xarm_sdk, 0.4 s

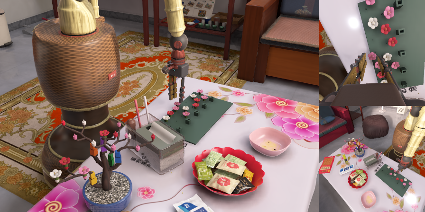R 460 155 65, 0 0 -100, 97 -26 0, 39. Base. Camera 1082 -1112 855, -42 75 -51, 87 49 -1
arm.set_servo_cartesian([459.9, 154.6, 64.8, -179.8, 0.3, 75.0])
arm.set_gripper_position(249)
base.move(0.0, 0.0, 0.0)

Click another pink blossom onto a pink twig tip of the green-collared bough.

arm.set_servo_cartesian([459.9, 152.5, 64.4, -179.8, 0.3, 75.0])
base.move(-0.1, 0.1, 0.0)
